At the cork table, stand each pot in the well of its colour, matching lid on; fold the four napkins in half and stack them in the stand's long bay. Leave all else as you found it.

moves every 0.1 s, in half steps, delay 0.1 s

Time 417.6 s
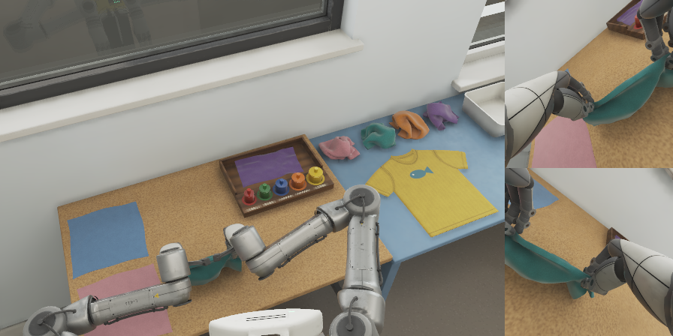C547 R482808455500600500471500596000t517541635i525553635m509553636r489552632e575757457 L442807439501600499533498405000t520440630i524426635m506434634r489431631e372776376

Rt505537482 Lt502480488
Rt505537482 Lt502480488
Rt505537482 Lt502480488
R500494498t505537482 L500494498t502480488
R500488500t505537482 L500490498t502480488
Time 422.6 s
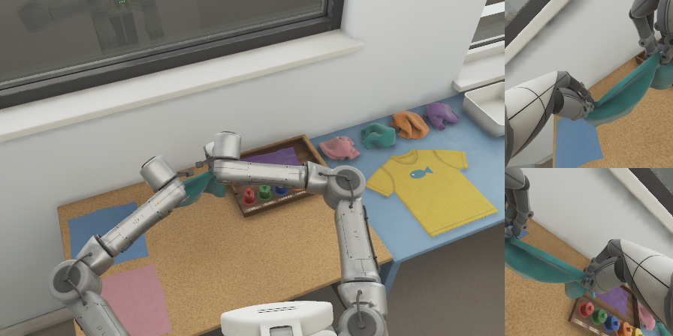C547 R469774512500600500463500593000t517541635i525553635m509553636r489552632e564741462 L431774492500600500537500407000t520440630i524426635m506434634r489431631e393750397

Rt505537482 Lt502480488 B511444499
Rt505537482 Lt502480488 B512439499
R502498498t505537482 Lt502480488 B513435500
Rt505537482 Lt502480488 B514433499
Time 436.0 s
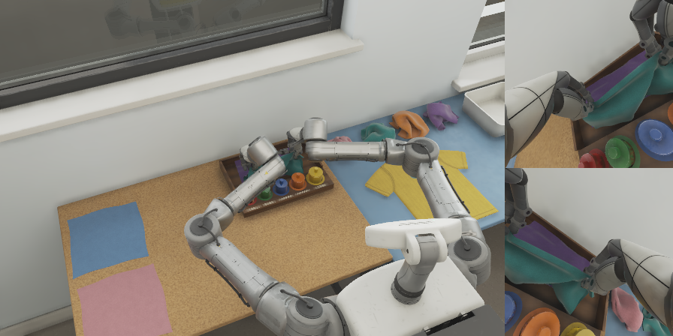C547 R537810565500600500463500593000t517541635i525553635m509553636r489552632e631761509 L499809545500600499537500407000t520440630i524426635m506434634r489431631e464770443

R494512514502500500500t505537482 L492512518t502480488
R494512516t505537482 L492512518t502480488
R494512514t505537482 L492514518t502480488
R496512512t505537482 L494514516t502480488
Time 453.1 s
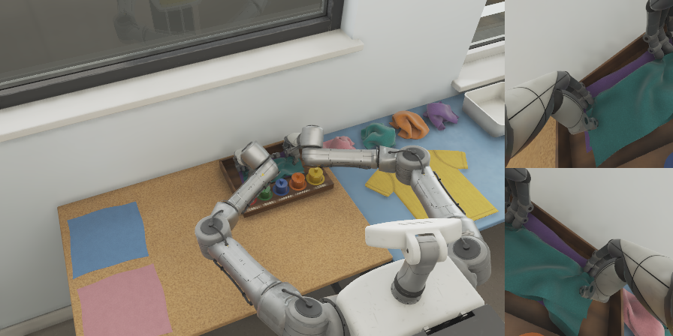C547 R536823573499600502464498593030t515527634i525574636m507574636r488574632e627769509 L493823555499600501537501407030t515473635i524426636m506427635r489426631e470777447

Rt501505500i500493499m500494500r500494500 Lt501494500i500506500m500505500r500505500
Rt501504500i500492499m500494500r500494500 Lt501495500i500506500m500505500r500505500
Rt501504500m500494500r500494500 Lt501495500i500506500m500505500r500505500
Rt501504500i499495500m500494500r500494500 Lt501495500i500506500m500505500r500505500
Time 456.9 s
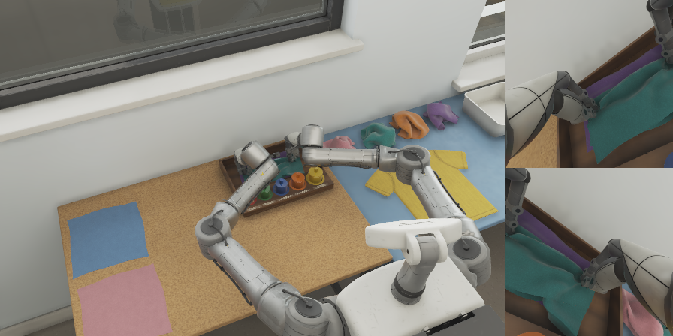C547 R536823573499600502464498593000t517543635i524550634m508554636r488552632e627769509 L493823555499600501537501407000t518455635i527445636m505447634r489448632e470776447

R502486496t505536482 L502484496t505464481
R502482496500498500500t505536482i495482491 L502482496t505464481
R500480498t505536482 L500480496t505464481
R500480498t505536482 L500482498t505464481
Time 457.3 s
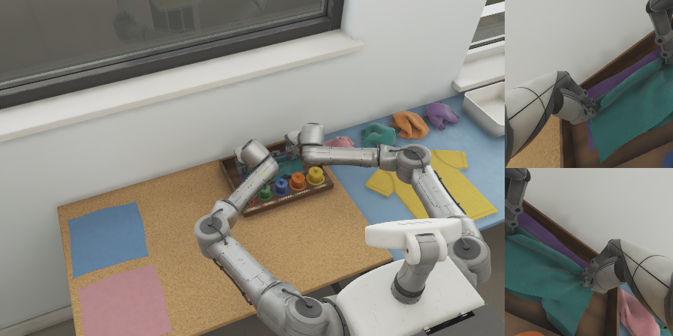C547 R536820573499600502463498593000t517544635i524551635m508554636r488552632e627767509 L493820555499600501537501407000t518455635i527445636m505447634r489448632e470775447

R502482498t505536482 L500482498t505464481
R502482498t505536482 L502482498t505464481
R502482498t505536482 L502480496t505464481
R502480498500500498500t505536482 L500480496t505464481
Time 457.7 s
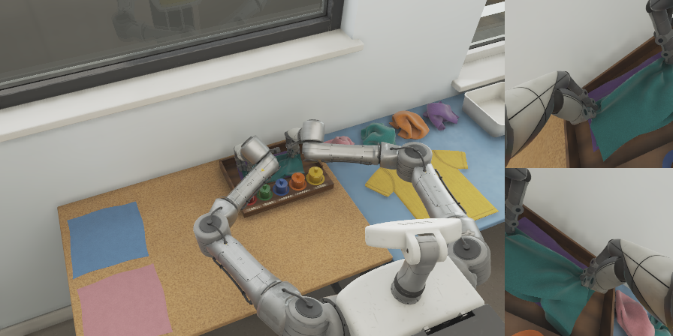C547 R536817573499600502463498593000t517544635i525550634m508554636r488552632e627766509 L493817555499600501537501407000t518455635i527445636m505447634r489448632e470773447

R502482498t505536481e488488500 L500482498t505464481
R500484496t505536481e490486500 L500484498t505464481
R500488498t505536482 L502486498t505464481
R502488498t505536482 L502490498t505464481
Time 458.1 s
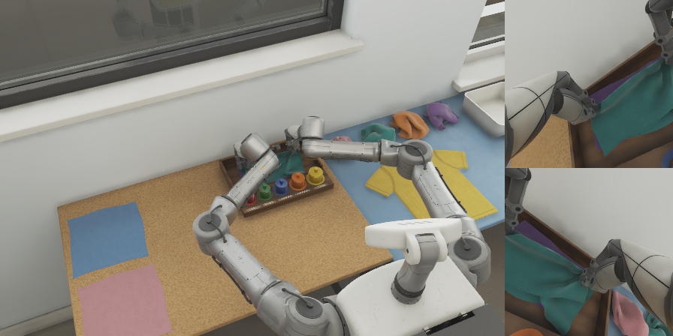C547 R536814572500600501463499593000t517544635i525550634m508554636r488552632e627763509 L493813555499600501537501407000t518455635i527445636m505447634r489448632e470771447

R502492498t505536482 L502492498t505464481
Rt505536481 Lt505464481
Rt505536481 Lt505464481
Rt505536481 Lt505464481
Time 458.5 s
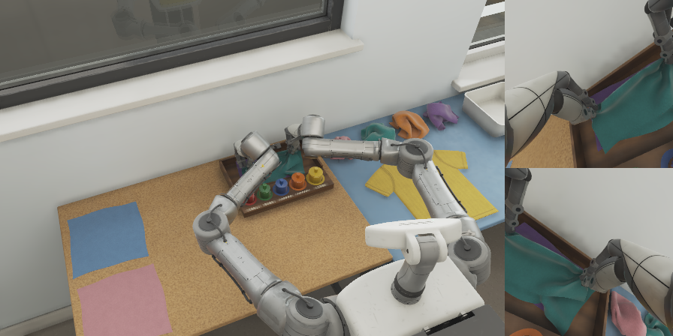C547 R536812573500600501463499593000t517544635i525550634m508554636r488552632e627762509 L493812555499600501537501407000t518455635i527445636m505447634r489448632e470771447

Rt505536482 Lt505464481
Rt505536482 Lt505464481
R502494496t505536482 L500494496t505464481
R502490496t505536481 L500490496t505464481
R502482496t505536481 L502484496t505464481e504488506
R502476496t505536481 L502476496t505464481
R502468496t505536482 L502466496t505464481
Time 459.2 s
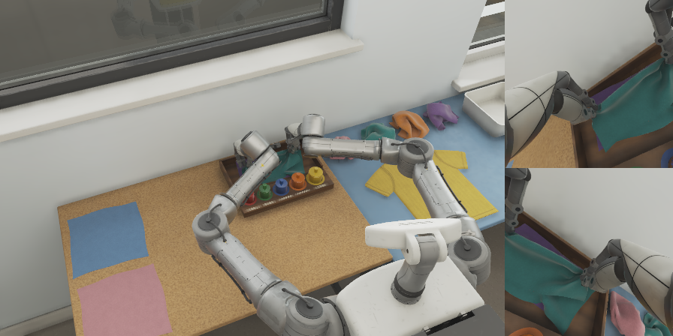C547 R536810572500600501463499593000t517544635i525550634m508554636r488552632e627761509 L493810555499600501537501407000t518455635i527445636m505447634r489448632e469770447

R502460494t505536482 L504460496t505464481
R502452494t505536482 L502454494t505464481
R502450494t505536482 L502450494t505464481
R502450494498500500500t505536482 L502450494t505464481
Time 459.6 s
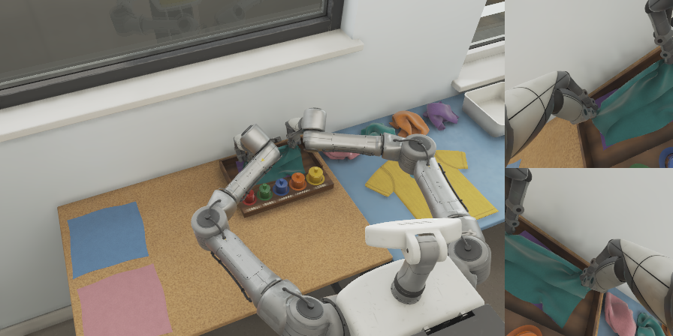C547 R536803572500600502463498593000t517544635i525550634m508554636r488552632e628757509 L493802554499600501537502407000t518455635i527445636m505447634r489448632e469765447

R504448494t505536481m498486493 L502450494t505464481
R504450494t505536481 L502448494t505464481
R504448494t505535482 L504450494t505464481
R504450494t504534482m502491495e492470496 L504450494t505464481e508468508
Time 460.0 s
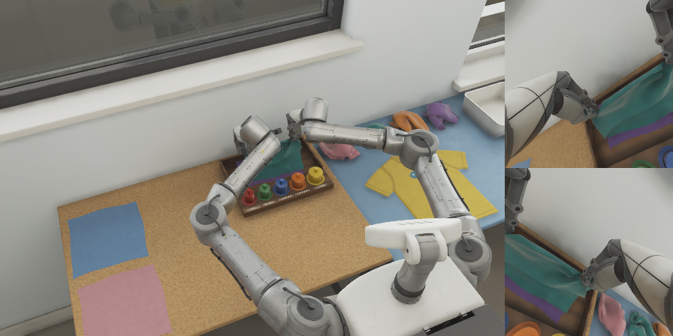C547 R536792571500600501463499593000t518546634i525551635m504550634r488552632e628751509 L493792553499600501537502407000t518455635i527445636m505447634r489448632e469760447

R502450494t504533482 L502450494t505464481
R502448494t504533482r500501500 L502450494498500498500t505464481
R502452494t504533482 L502452494t505464481
R502458494498500500500t504533483 L502458496t505464481
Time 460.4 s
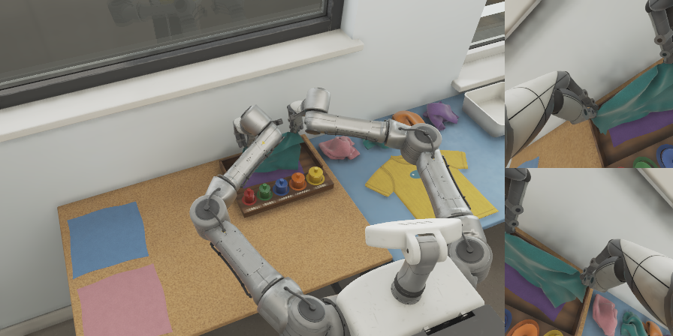C547 R537781570500600501463499593000t518547634i526552635m503548634r488551631e628745508 L494781552500600501537501407000t518455635i527445636m505447634r489448632e469753448

R504464494t504533483 L502466496t505464481
R502472496t504533483 L502474496t505464481
R502482498t504532483 L502480496t505464481
R502488498t504532483 L500488498t505464481
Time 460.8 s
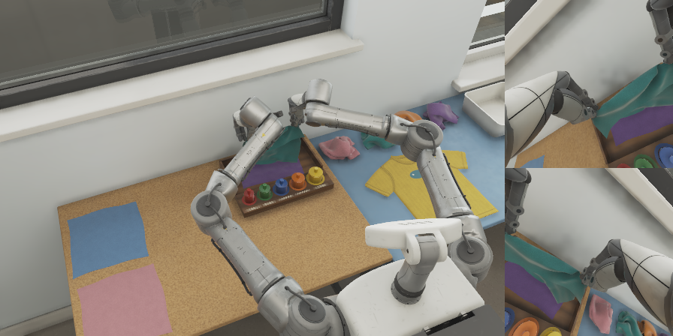C547 R537774569500600500463500593000t518547634i526553635m503548634r488550631e627741507 L494774552500600500537500407000t518455635i527445636m505447634r489448632e471749448

Rt504532483 L500494498t505464481
Rt504532483 Lt505464481
Rt504532483 Lt505464481
Rt504532483 Lt505464481
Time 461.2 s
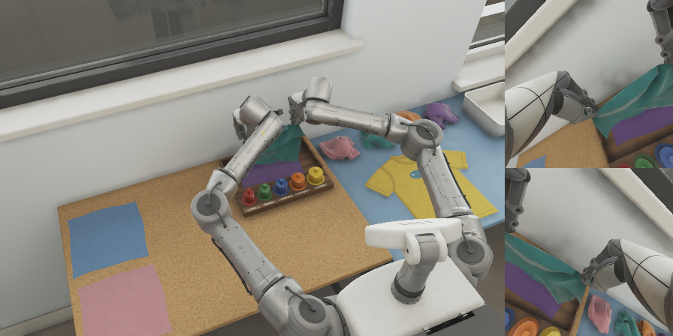C547 R537773569500600500463500593000t518547634i526553635m504548634r488550631e627740507 L494773552500600500537500407000t518455635i527445636m505447634r489448632e471749448

Rt504532483 Lt505464481
Rt504532483 Lt505464481
Rt504532483 Lt505464481
Rt504532483 Lt505464481
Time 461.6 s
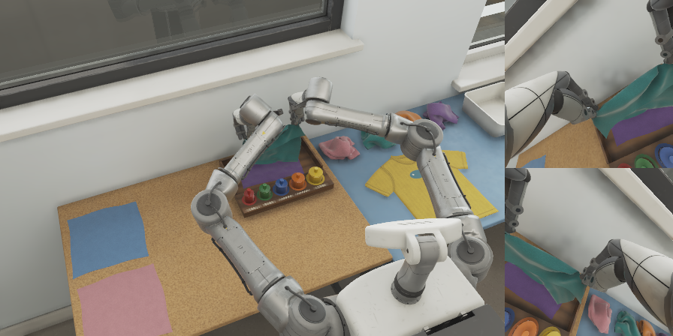C547 R537773569500600500463500593000t518547634i526553635m504548634r488550631e627740507 L494773552500600500537500407000t518455635i527445636m505447634r489448632e471749448

Rt504532483 Lt505464481
Rt504532483 Lt505464481
Rt504532483 Lt505464481
Rt504532483 Lt505464481
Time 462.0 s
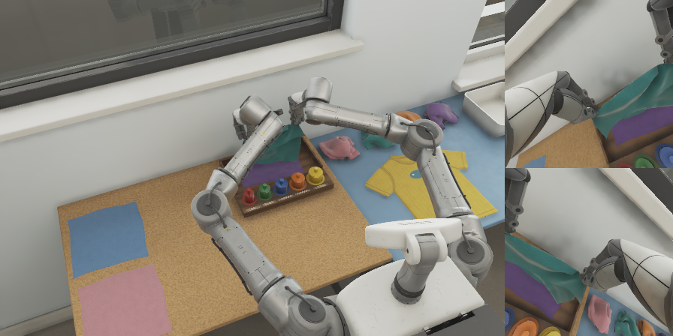C547 R537773569500600500463500593000t518547634i526553635m504548634r488550631e627740507 L494773552500600500537500407000t518455635i527445636m505447634r489448632e471749448

Rt504532483 Lt505464481
Rt504532483 Lt505464481 B500504500
Rt504532483 Lt505464481 B500513500
Rt504532483 Lt505464481 B499524500
Rt504532483 Lt505464481 B499535501
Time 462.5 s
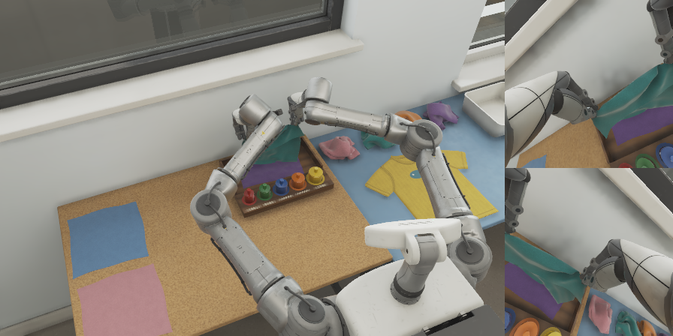C547 R536773569499600500463500593000t518547634i526553635m504548634r488550631e624740507 L493773552500600500537500407000t518455635i527445636m505447634r489448632e469749447

Rt504532483 Lt505464481 B499544501
Rt504532483 Lt505464481 B499553501
Rt504532483 Lt505464481 B499558501
Rt504532483 Lt505464481 B499563501
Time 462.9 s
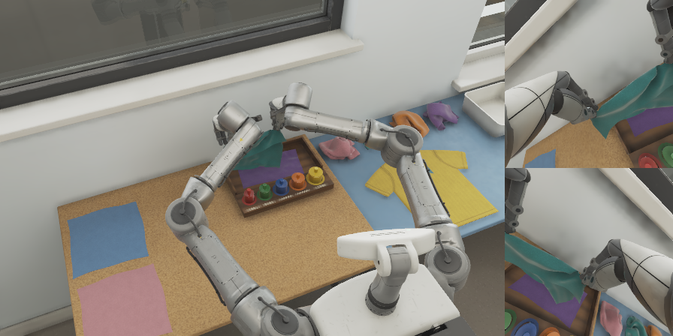C547 R517773561500600500462500593000t518547634i526553635m504548634r488550631e607740500 L474773544500600500537500407000t518455635i527445636m505447634r489448632e451749440

Rt504532483 Lt505464481 B499565501
Rt504532483 Lt505464481 B498567501
Rt504532483 Lt505464481 B498566502
Rt504532483 Lt505464481 B499563501
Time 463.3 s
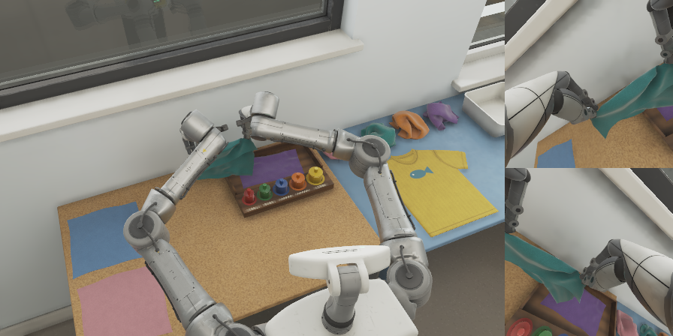C547 R491773551500600500462500593000t518547634i526553635m504548634r488550631e581740489 L448773533500600500537500407000t518455635i527445636m505447634r489448632e425749429

Rt504532483 Lt505464481 B499557501
Rt504532483 Lt505464481 B499551501
Rt504532483 Lt505464481 B499542501
Rt504532483 Lt505464481 B499533501
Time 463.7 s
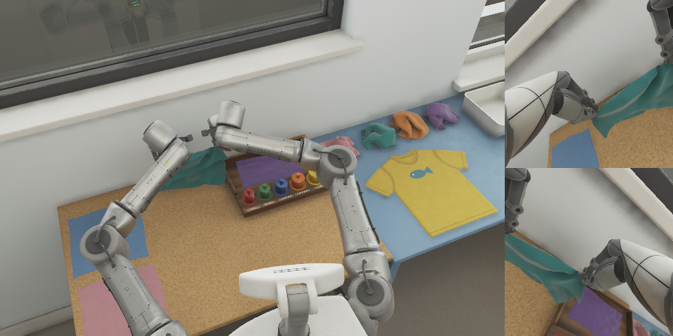C547 R466773541500600500462500592000t518547634i526553635m504548634r488550631e557740480 L423773523500600500538500407000t518455635i527445636m505447634r489448632e402749419

Rt504532483 Lt505464481 B499523501
Rt504532483 Lt505464481 B500512500
Rt504532483 Lt505464481
Rt504532483 Lt505464481
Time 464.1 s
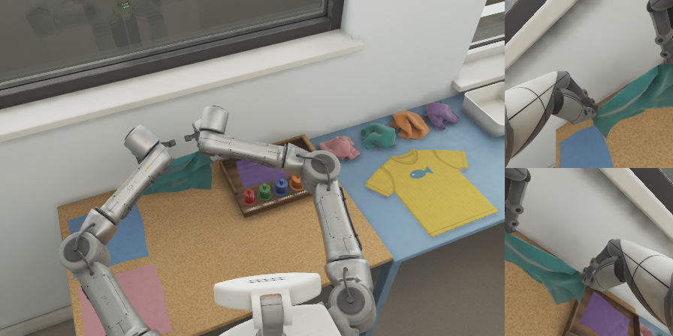C547 R456772536500600500462500592000t518547634i526553635m504548634r488550631e547740476 L413773518500600500538500407000t518455635i527445636m505447634r489448632e392749415

Rt504532483 Lt505464481
Rt504532483 Lt505464481
Rt504532483 Lt505464481
Rt504532483 Lt505464481
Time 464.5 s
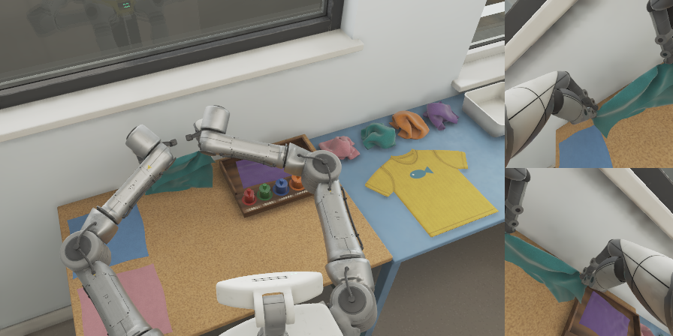C547 R457773537500600500462500592000t518547634i526553635m504548634r488550631e547740476 L414773519500600500538500407000t518455635i527445636m505447634r489448632e392749415

Rt504532483 Lt505464481
Rt504532483 Lt505464481
Rt504532483 Lt505464481
Rt504532483 Lt505464481
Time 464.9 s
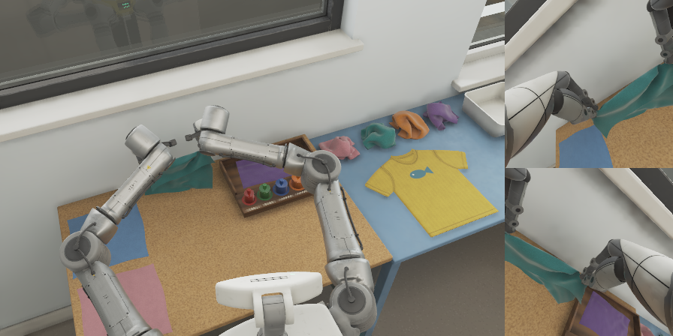C547 R457773537500600500462500592000t518547634i526553635m504548634r488550631e547740476 L414773519500600500538500407000t518455635i527445636m505447634r489448632e392749415

Rt504532483 Lt505464481
Rt504532483 Lt505464481
Rt504532483 Lt505464481
Rt504532483 Lt505464481
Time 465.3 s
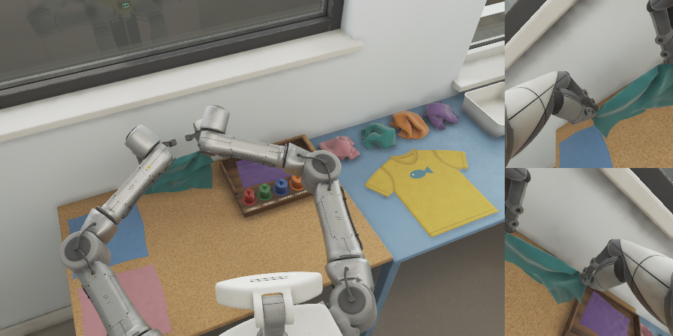C547 R457773537500600500462500592000t518547634i526553635m504548634r488550631e547740476 L414773519500600500538500407000t518455635i527445636m505447634r489448632e392749415

Rt504532483 Lt505464481
Rt504532483 Lt505464481
Rt504532483 Lt505464481
R500500500t504532483 L500500500t505464481
R498500502t504532483 L498502502t505464481
R496504508t504532483 L496504508t505464481
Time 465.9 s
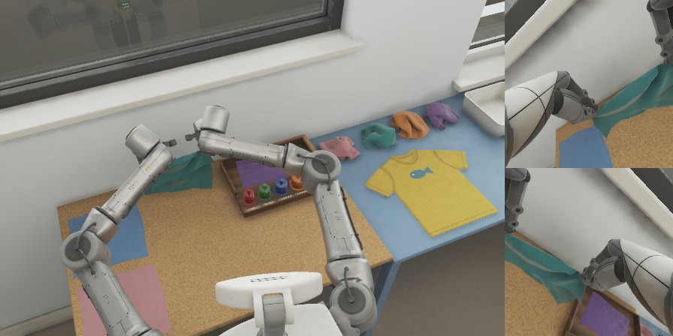C547 R457773537500600500462500592000t518547634i526553635m504548634r488550631e547741476 L414773519500600500538500407000t518455635i527445636m505447634r489448632e392749415

R494506512t504532483 L496508512t505464481
R492510518t504532483 L494512518t505464481
R491512524502502500500t504532483 L491516522t505464481
R489514528t504532483 L489516526t505464481
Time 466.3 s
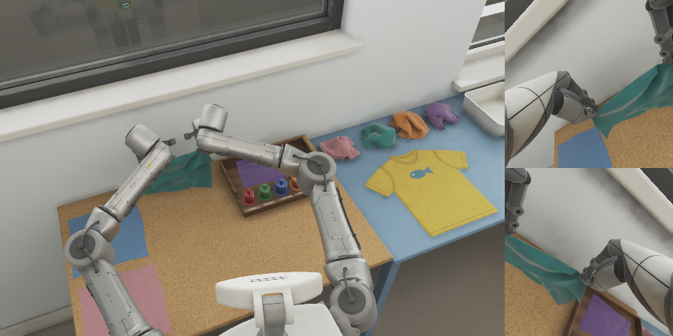C547 R455775541500600500462500592000t518547634i526553635m504548634r488550631e544742475 L412775523500600500538500407000t518455635i527445636m505447634r489448632e394750417

R487516528t504532483 L489518528t505464481
R490520518t504532483 L493520524t505464481
R498524506t504532483 L496524516t505464481
R504526490t504532483 L500526500502502502500t505464481
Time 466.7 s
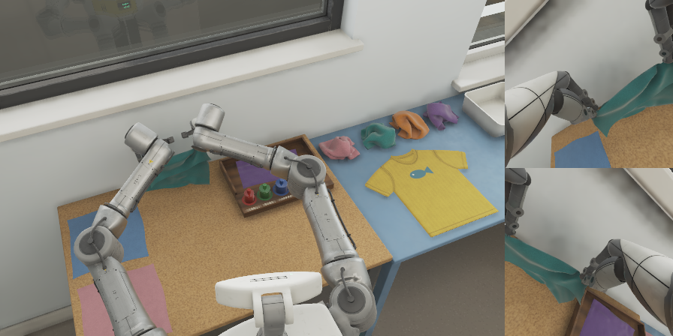C547 R453779546500600500463500593000t518547634i526553635m504548634r488550631e537744474 L410780529500600500538500407000t518455635i527445636m505447634r489448632e399751420

R509524478t504532483 L506528486t505464481
R513520470t504532483 L509524476t505464481
R515514464t504532483 L511518468t505464481
R515512462t504532483e526504505 L515514464t505464481
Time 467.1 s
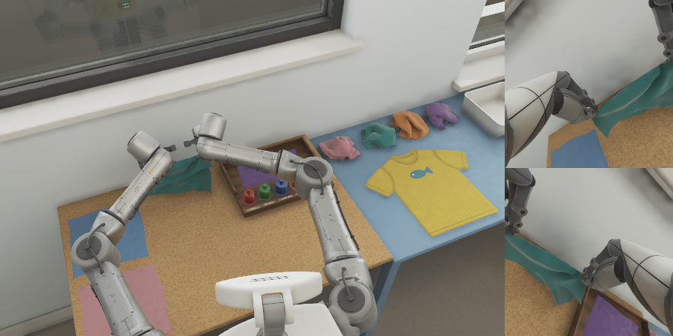C547 R455785542500600501463499593000t518547634i526553635m504548634r488550631e542747476 L411786526499600501537501407000t518455635i527445636m505447634r489448632e396756419

R515512462t504532483 L515512462t505464481
R515514464t504532483 L517512462498500498500t505464481e478508485
R515518466t504532483 L515514464t505464481
R515520468t504532483 L515516466t505464481
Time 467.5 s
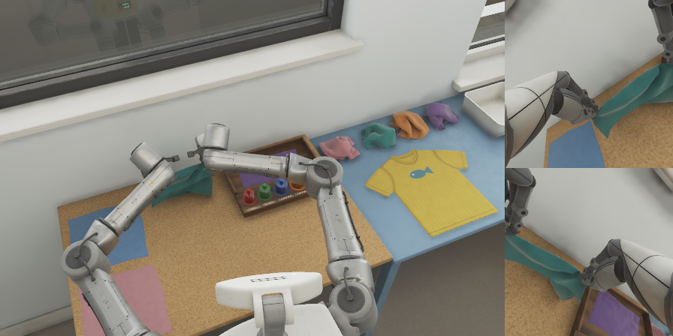C547 R458788534500600501463499593000t518547634i526553635m504548634r488550631e550748477 L414789518500600501537501407000t518455635i527445636m505447634r489448632e390758414

R513524468t504532483 L513518466t505464481
R513524470t504532483 L513520466t505464481
R513524468t504532483 L513520466t505464481
R513524468t504532483 L513520468t505464481
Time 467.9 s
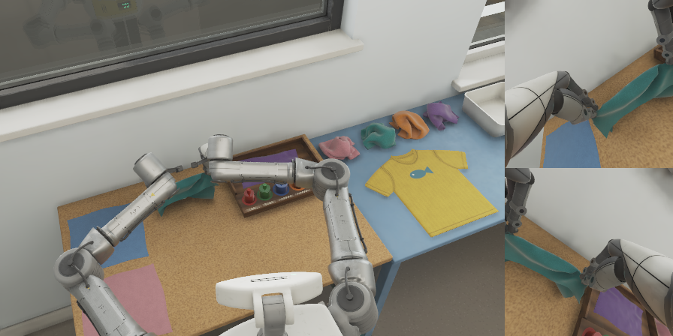C547 R460793528500600501463499593000t518547634i526553635m504548634r488550631e556751478 L417794511500600500537501407000t518455635i527445636m505447634r489448632e385762410

R513524470t504532483 L513522468t505464481
R511524470t504532483 L513520466t505464481
R511526470t504532483 L513522466t505464481
R513526472t504532483 L515520468t505464481
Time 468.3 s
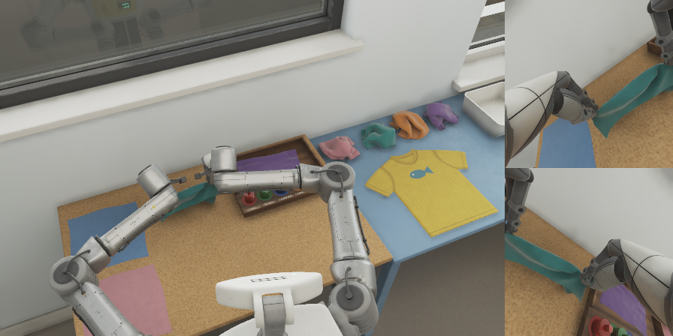C547 R463799521500600501463499593000t518547634i526553635m504548634r488550631e560755478 L420799504500600500537500407000t518455635i527445636m505447634r489448632e382765406

R513526472t504532483e512508500 L515520468t505464481
R511526472t504532483e510510500 L513520468t505464481
R511526470t504532483 L511524470t505464481e490512486
R511530472t504532483 L509528476t505464481
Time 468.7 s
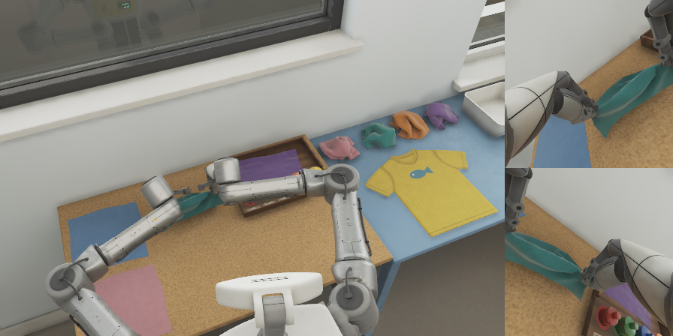C547 R465805515500600501463499593000t518547634i526553635m504548634r488550631e564757478 L423804498500600500537500407000t518455635i527445636m505447634r489448632e379769403

R509530476t504532483 L508532484t505464481
R510532480t504532483 L504536492t505464481
R508532480t504532483 L500540498t505464481
R508536484t504532483 L498538502t505464481
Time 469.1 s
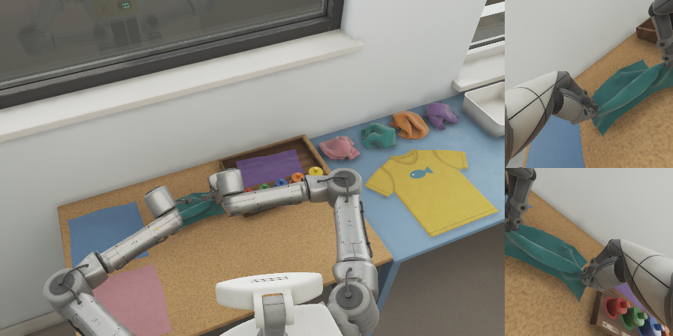C547 R467812510500600501463499593000t518547634i526553635m504548634r488550631e567761478 L424811495500600500537500407000t518455635i527445636m505447634r489448632e378772401

R504534492t504532483 L498536504t505464481
R502532498t504532483 L498530504t505464481
R500526500t504532483 L498524504t505464481
R500518500t504532483 L498518502t505464481
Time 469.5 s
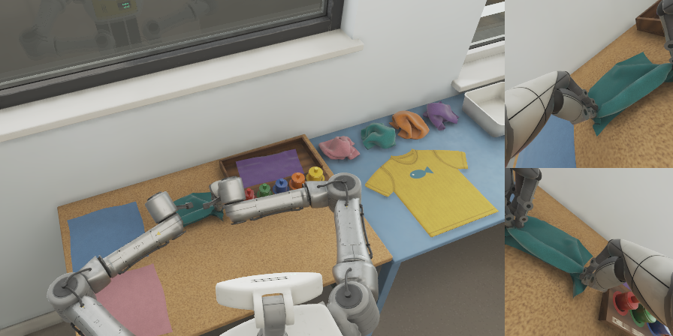C547 R468820509500600500463500593000t518547634i526553635m504548634r488550631e567766477 L423819496500600500537500407000t518455635i527445636m505447634r489448632e378777401

R500510500t504532483 L500512502t505464481
R500504500t504532483 Lt505464481
Rt504532483 Lt505464481
R500500498t504532483 Lt505464481
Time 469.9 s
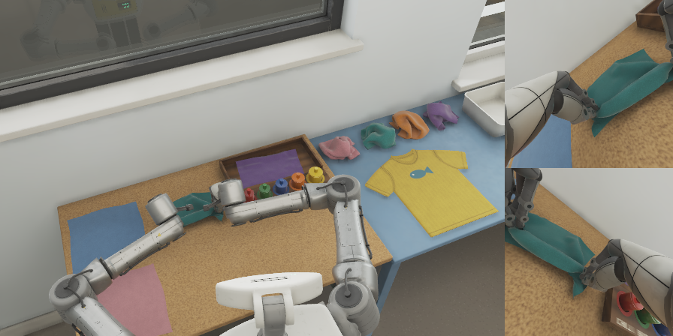C547 R468822510500600500463500593000t518547634i526553635m504548634r488550631e567768477 L423821497500600500537500407000t518455635i527445636m505447634r489448632e379779401

Rt504532483 Lt505464481
Rt504532483 Lt505464481
Rt504532483 Lt505464481
Rt504532483 Lt505464481
R500498500t504532483 L500500500t505464481
R500498502t504532483 L498500502t505464481
R498498504t504532483 L498500506t505464481
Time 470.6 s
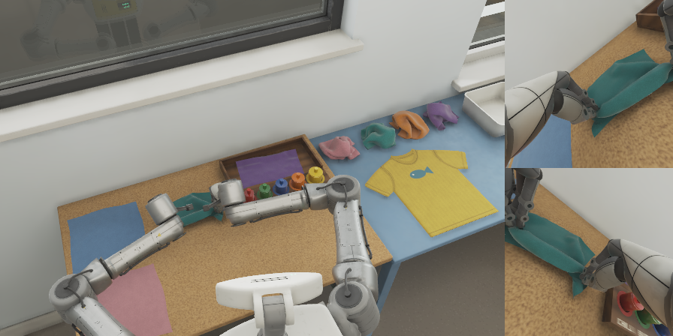C547 R467822510500600500463500593000t518547634i526553635m504548634r488550631e567769477 L423822497500600500537500407000t518455635i527445636m505447634r489448632e379779401

R498498506t504532483 L496498508t505464481
R498498508t504532483 L496500512t505464481
R496498508500502500500t504532483 L494500514t505464481
R496500508t504532483 L494500516t505464481
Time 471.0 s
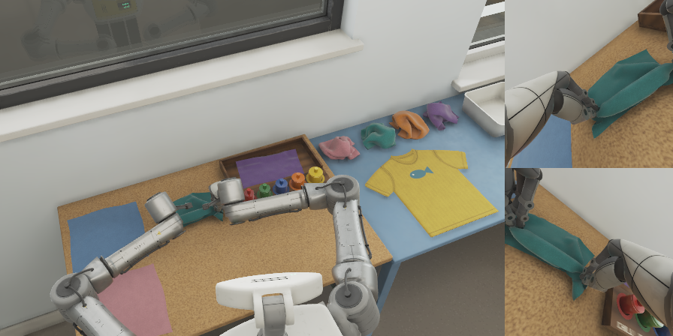C547 R467822511500600500463500593000t518547634i526553635m504548634r488550631e566769477 L422822499500600500537500407000t518455635i527445636m505447634r489448632e380779402

R496500510t504532483 L494500514t505464481
R496500508t504532483 L494500512t505464481e506494508
R498498506t504532483 L496498508t505464481
R500498504t504532483 L496498506t505464481
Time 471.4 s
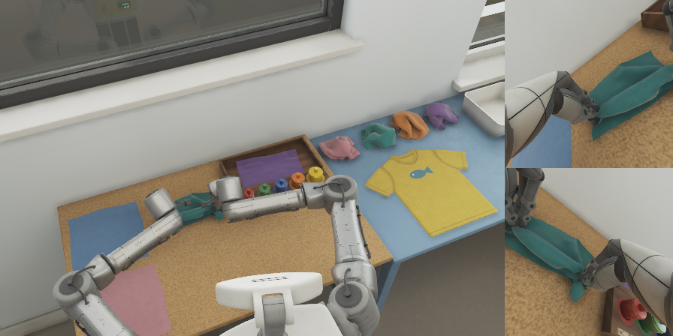C547 R466823513500600500463500593000t518547634i526553635m504548634r488550631e565769477 L421822503500600500537500407000t518455635i527445636m505447634r489448632e381778403

Rt504532483 Lt505464481
Rt504532483 Lt505464481
R500498498t504532483 Lt505464481
Rt504532483 Lt505464481
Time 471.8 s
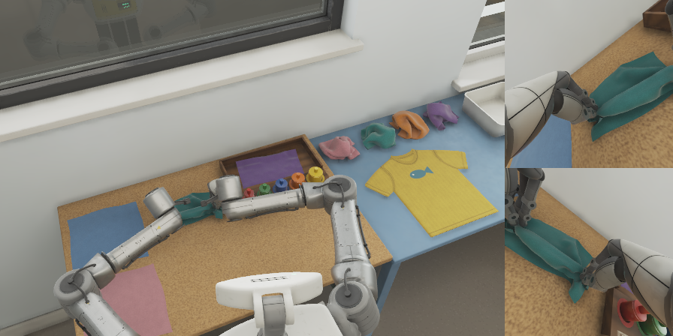C547 R466823514500600500463500593000t518547634i526553635m504548634r488550631e564769477 L420822504500600500537500407000t518455635i527445636m505447634r489448632e381778404

Rt504532483 Lt505464481
Rt504532483 Lt505464481
Rt504532483 Lt505464481
Rt502525488i495486494m502498498r500506502 L500498500t503471486i495515493m501503497r500495501
R500498500t498496499i500508501m503516503r499520503 Lt498500498i500491501m502485502r499479503
R498496502t494468501i502534502m501539503r499538502 L500496502t494531500i499468501m501465502r500460501
R498496502t493460501i503537501m501546502r500537499 L500494504t494538501i497458500m500463501r500462499
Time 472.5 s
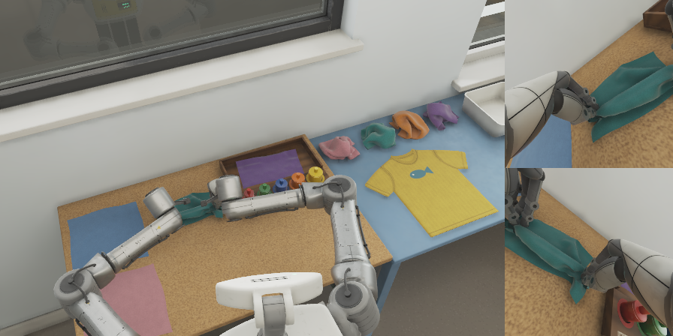C547 R465823515500600500463500593000t518545634i524557637m505557635r488564634e564769477 L420822504500600500537500407000t518454633i528441636m507438635r488435634e382778404

R498494502t494464499i499529498m501531498e496494500 L500492504t494536499i497470498r501477497
R498492504498498500500t497483499i498516497r501511498e496494500 L498490504t497517499i497486498m500488499r500491498
R500490504t499494499e496496500 L498488502t499506499i499497499m500495499
R500488502m500501500e496496500 L500486500
